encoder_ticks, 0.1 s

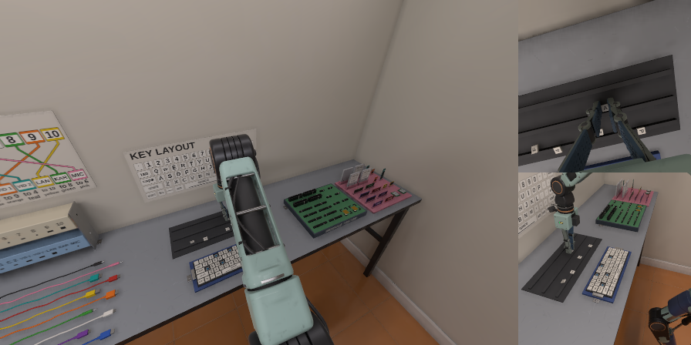R joints 15 58 -3 72 3 51 -9, 616 -176 25, -1 0 -100, -16 -99 0, 16. Torso joints 361. Camera -8 84 716, 68 -47 -56, -57 -82 0
2219,2703,2016,2864,2082,2631,1941,16,361

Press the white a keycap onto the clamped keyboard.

2220,2701,2016,2866,2082,2632,1941,10,360
